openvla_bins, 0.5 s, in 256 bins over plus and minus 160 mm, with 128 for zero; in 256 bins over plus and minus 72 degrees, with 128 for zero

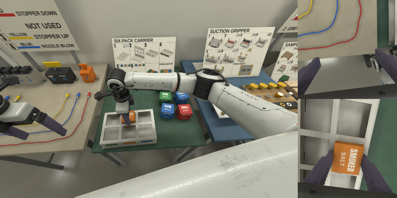R -110 93 576, 0 62 79, -10 -78 61, 61. L -396 132 410, 0 62 79, 99 -8 7, 128. Base. Head -15 52. Camera 577, 0 -62 -79

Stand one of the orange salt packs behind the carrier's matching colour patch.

128 128 128 128 128 128 152 128 128 128 128 128 128 255 128 128 128 128 128
